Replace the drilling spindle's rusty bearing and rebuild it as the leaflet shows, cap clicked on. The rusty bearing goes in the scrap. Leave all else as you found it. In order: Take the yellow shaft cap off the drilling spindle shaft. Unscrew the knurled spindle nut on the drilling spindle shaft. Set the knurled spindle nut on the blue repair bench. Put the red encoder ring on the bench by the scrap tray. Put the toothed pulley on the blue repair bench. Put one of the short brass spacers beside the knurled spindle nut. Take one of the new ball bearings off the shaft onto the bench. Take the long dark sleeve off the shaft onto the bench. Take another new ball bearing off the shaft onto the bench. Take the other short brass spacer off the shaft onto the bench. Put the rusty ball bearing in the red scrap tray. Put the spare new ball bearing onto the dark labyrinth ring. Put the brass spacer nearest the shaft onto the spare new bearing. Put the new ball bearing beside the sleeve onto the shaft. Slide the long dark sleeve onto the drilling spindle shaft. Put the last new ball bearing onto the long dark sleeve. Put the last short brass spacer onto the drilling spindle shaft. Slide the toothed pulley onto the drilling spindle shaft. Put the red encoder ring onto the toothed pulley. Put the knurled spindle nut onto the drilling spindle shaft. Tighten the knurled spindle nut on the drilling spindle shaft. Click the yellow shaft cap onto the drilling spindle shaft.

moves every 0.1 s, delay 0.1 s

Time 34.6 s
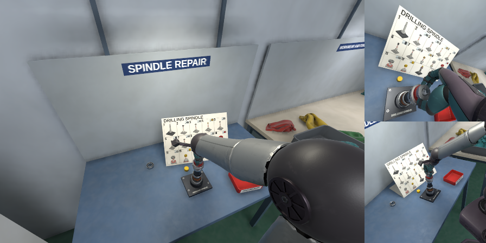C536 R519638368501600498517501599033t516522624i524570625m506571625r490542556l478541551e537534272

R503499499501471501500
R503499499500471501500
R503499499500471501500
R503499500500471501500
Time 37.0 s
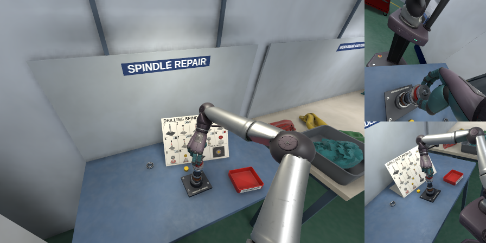C536 R519638367500600501458501409033t515522624i524570625m506571625r490543556l478541551e573571320

Rt500499500i500501500m500501500
R500499500499503500500t500497500i500503500m500503500
R500499499499514500500t500495500i499505500m500504500
R501499499500527500500t499491500i499508500m500508500r500498504l500500503
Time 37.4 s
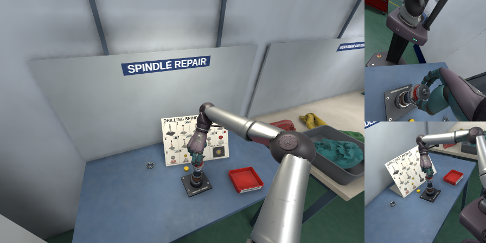C536 R519637368500600501456501410037t516521624i524573625m506574625r490543556l478541551e573571320

R502499498500542500500t500494500m500506500r500499504l500499503
R501499498500553500500i500503500m500503500r500498507l501498506
R501498499500560501500l500499504
R501498499500563501500r500500504l500500503
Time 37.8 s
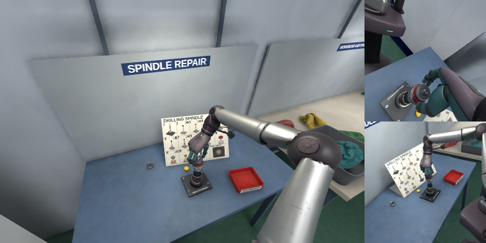C536 R519638367501600501416501445051t515513624i524580625m506580625r490541562l479540556e578565312

R501499499500563501500r500500502l500500502
R500499499500563501500r500500502
R500499499501563501500
R501500499501563500500r500500502l500500501
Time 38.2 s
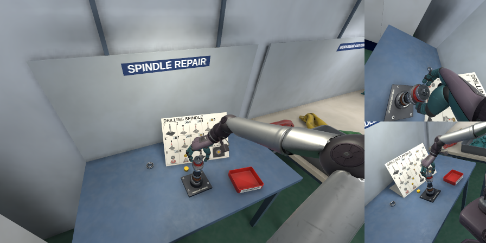C536 R519637368501600500402501520051t515513624i524580625m506580625r490541565l478540558e578551294

R501500499500561500500
R501500499500558500500
R500499499501550500500l501499501
R500498499502541500500
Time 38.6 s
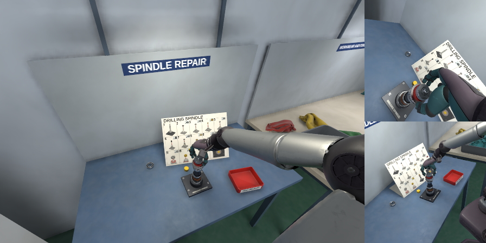C536 R519638368501600498441502581051t515513624i524580625m506580625r490541566l478540559e561538279

R500498499501533500500
R500498499501530500500
R500498499501529500500
R500498499501530500500
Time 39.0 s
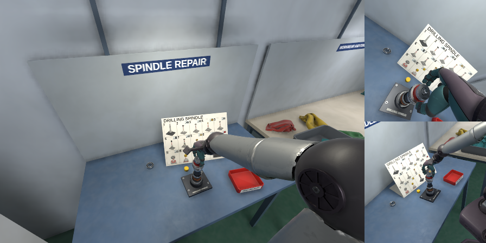C536 R519638368501600499480501598051t515513624i524580625m506580625r490541566l479539560e545534272

R501498499500530500500
R501499500500530500500
R502499500500533499500
R501499500501542499500
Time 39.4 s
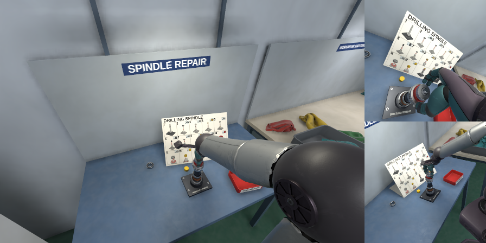C536 R519638368500600499511501599051t515513624i524580625m506580625r490541566l479539560e537534271

R501499500501551499500
R501498500501558499500
R501499500500561500500
R500500499500562500500
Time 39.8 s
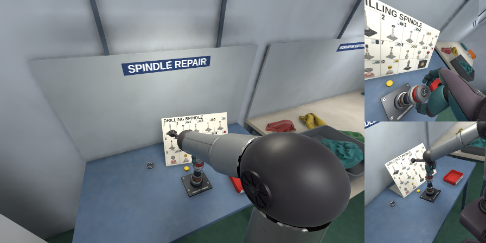C536 R520637368500600500571500570051t515513624i524580625m506580625r490541566l479539560e530536277

R500500498500563500500
R500500498499563500500e476524544
R500501498499563500500
R500501498499562501500
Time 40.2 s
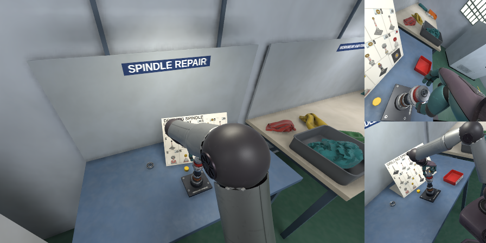C536 R520637368500600501600500500051t515513624i524580625m506580625r490541566l479539560e520542290

R500501498499558501500
R500500498499550501500
R500500498499539501500
R501500498499524502500
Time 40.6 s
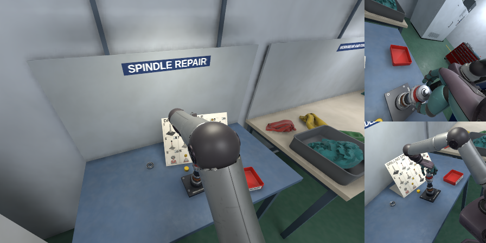C536 R520637368501600501578500437051t515513624i524580625m506580625r490541566l479539560e515550302

R501500499
R501500499
hold
hold
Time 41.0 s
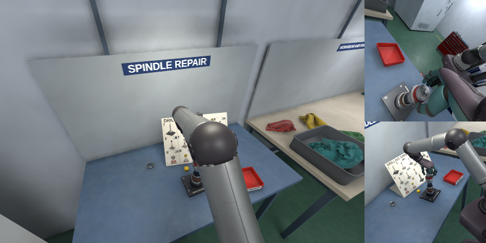C536 R520637368499600500568500426051t515513624i524580625m506580625r490541566l479539560e516553306

R501500499500501500500t500505500i500495500m500495500
hold
R501500499500501499500t500505500i500495500m500495500
Rt500504500i500495500m500495500
Rt500504500i500495500m500495500
